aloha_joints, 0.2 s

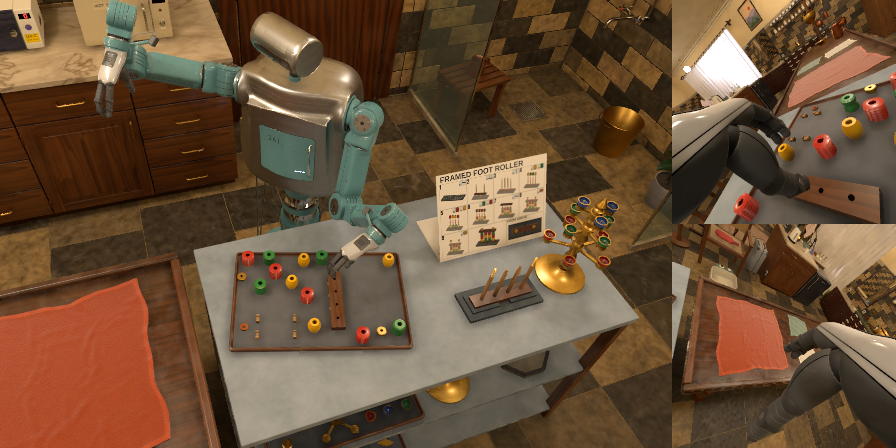R joints 122 58 -54 93 84 -115 31, 445 -363 1315, 0 0 -100, 100 0 0, 96, tips 15 -12 123, 21 106 124, 4 106 125. L joints 29 -4 43 120 40 -110 -42, 462 316 932, 23 -28 -93, -87 37 -33, 57, tips 15 -11 125, 24 -83 126, 6 -83 125. Torso joints 290. Base. Camera 1449 569 2281, -64 -18 -75, -35 94 7
[0.507, -0.063, 0.756, 2.099, 0.705, -1.923, -0.738, 0.60, 0.015, -0.011, 0.125, 0.024, -0.083, 0.126, 0.006, -0.083, 0.125, 2.137, 1.015, -0.943, 1.620, 1.467, -2.014, 0.544, 1.00, 0.015, -0.012, 0.123, 0.021, 0.106, 0.124, 0.004, 0.106, 0.125, 0.290, 0.000, 0.000, 0.000]

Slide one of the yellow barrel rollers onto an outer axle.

[0.489, 0.016, 0.461, 2.035, 0.690, -1.879, -0.492, 0.60, 0.015, -0.010, 0.125, 0.024, -0.084, 0.126, 0.006, -0.083, 0.125, 2.137, 1.015, -0.943, 1.620, 1.467, -2.014, 0.544, 1.00, 0.015, -0.012, 0.123, 0.021, 0.106, 0.124, 0.004, 0.106, 0.125, 0.290, 0.000, 0.000, 0.000]
